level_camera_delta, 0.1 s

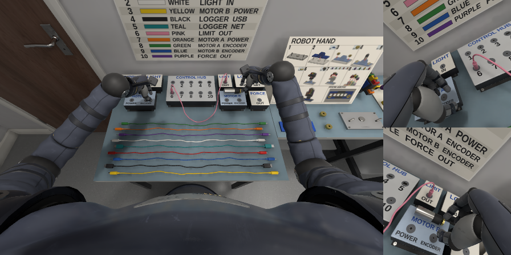R 226 534 475, -17 98 5, 5 -4 100, 10, tips 15 29 124, 15 65 125, 6 43 74, -10 40 66, -21 39 60. L -177 534 424, 17 98 4, 7 3 -100, 10, tips 15 -29 124, 15 -65 125, 7 -43 74, -10 -41 66, -21 -39 59. Base. Head 0 63. Camera 666, 0 89 45, 100 0 0

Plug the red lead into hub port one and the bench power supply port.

R512507460500499482501t500500500i500500500m500500500r500500499l500500500 L476507468499501517500t500500500i500500500m500500500r500500500l501500499 B500500500
